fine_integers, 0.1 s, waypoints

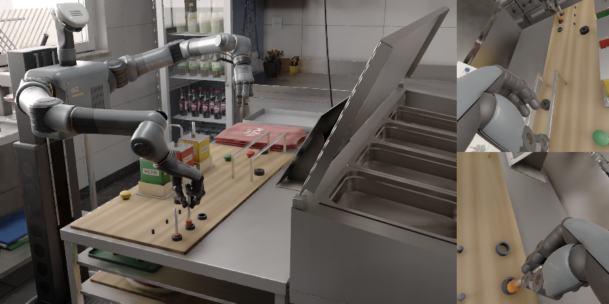R 728 -335 91, 0 0 -100, 66 75 0, 0, tips 17 38 124, 24 53 125, 6 54 125, -13 40 60. L 625 254 240, -1 0 -100, -57 82 0, 36, tips 17 -21 124, 26 -73 124, 6 -73 124, -13 -40 67. Base. Camera 1389 -1451 649, -41 86 -31, 90 43 -2
72811,-33454,9088,11055,29403,82,0,1687,3829,12375,2395,5261,12539,560,5419,12509,-1325,4017,5973,62480,25385,24044,9278,-29936,-44,3562,1680,-2074,12373,2588,-7268,12426,560,-7302,12443,-1310,-4020,6675,0,0,0

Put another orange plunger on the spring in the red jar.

69563,-28463,14141,11038,29411,78,29,1779,4711,12112,2411,4815,12394,560,4948,12302,-1321,4099,5844,62397,25419,24044,9368,-29846,-64,3589,1691,-2084,12375,2632,-7397,12522,560,-7342,12461,-1315,-4036,6657,0,0,0
